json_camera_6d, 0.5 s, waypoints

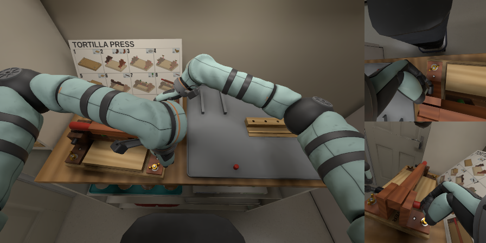R -69 -8 496, -15 89 44, -96 -23 14, 0, tips 18 37 67, 14 44 106, 5 37 63. L -78 86 426, -46 -3 89, -51 -81 -29, 0, tips 17 -37 68, 14 -41 105, 5 -37 62. Base. Camera 504, 0 -61 -79
{"right": {"position": [-0.069, -0.008, 0.496], "rotation": [-0.224, 0.399, -0.889, -0.964, -0.228, 0.140], "gripper": 0.000, "thumb": [0.018, 0.037, 0.067], "index": [0.014, 0.044, 0.106], "middle": [0.005, 0.037, 0.063]}, "left": {"position": [-0.078, 0.086, 0.426], "rotation": [-0.729, 0.582, -0.361, -0.506, -0.813, -0.288], "gripper": 0.000, "thumb": [0.017, -0.037, 0.068], "index": [0.014, -0.041, 0.105], "middle": [0.005, -0.037, 0.062]}, "base": [0.000, 0.000, 0.000]}

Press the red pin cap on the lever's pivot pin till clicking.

{"right": {"position": [-0.071, -0.001, 0.492], "rotation": [-0.216, 0.395, -0.893, -0.965, -0.222, 0.136], "gripper": 0.000, "thumb": [0.017, 0.037, 0.067], "index": [0.015, 0.036, 0.103], "middle": [0.005, 0.036, 0.063]}, "left": {"position": [-0.078, 0.079, 0.430], "rotation": [-0.729, 0.586, -0.354, -0.506, -0.809, -0.298], "gripper": 0.000, "thumb": [0.017, -0.037, 0.068], "index": [0.015, -0.034, 0.102], "middle": [0.005, -0.037, 0.062]}, "base": [0.000, 0.000, 0.000]}
